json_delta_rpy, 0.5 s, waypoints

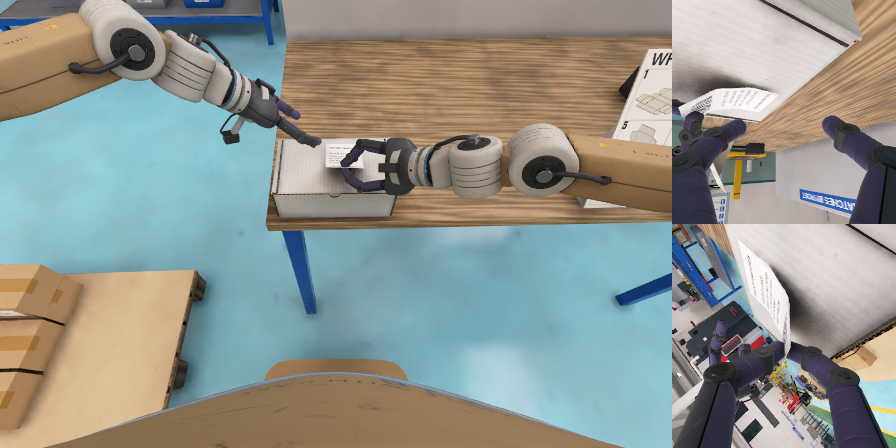R 487 -20 118, 48 72 -51, -71 -2 -70, 0, tips 0 -5 145, 0 6 146. L 567 62 145, 36 -60 -71, 86 51 0, 70, tips 0 43 145, 0 -43 145. Base. Head 0 57. Camera 94 0 537, 54 0 -84, 0 -100 0

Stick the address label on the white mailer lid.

{"right": {"position": {"x": 0.6, "y": -0.4, "z": -10.7}, "rotation": {"roll": -0.4, "pitch": 6.7, "yaw": 0.2}, "thumb": {"thumb_x": 0.0, "thumb_y": 13.8, "thumb_z": -7.8}, "index": {"index_x": 0.0, "index_y": -22.9, "index_z": -13.0}}, "left": {"position": {"x": -5.8, "y": -38.2, "z": -26.1}, "rotation": {"roll": 4.7, "pitch": -8.6, "yaw": -0.2}, "grip": 0.54, "thumb": {"thumb_x": 0.0, "thumb_y": -0.6, "thumb_z": 0.3}, "index": {"index_x": 0.0, "index_y": 0.6, "index_z": -0.4}}, "base": {"forward": 0.0, "left": -0.3, "turn_left": 0.0}}
